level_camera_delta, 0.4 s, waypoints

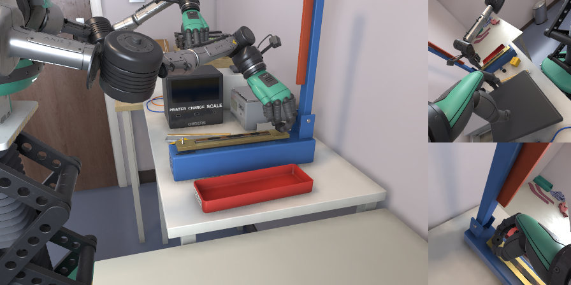R 161 303 765, 16 98 12, 57 1 -82, 22, tips 15 27 124, 24 64 125, 6 65 125, -10 40 66, -22 39 60. L -75 187 1066, 0 100 0, -26 0 97, 61, tips 15 -9 124, 24 -85 126, 6 -85 125, -10 -40 66, -22 -39 60. Base. Camera 406, -1 42 91, 100 1 0

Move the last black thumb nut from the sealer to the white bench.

R499491500500473499484t501510497i499496499m500495498r500500495l501501495 L500499499499500500500t500500500i500500500m500500500r500500500l501499498 B500500500
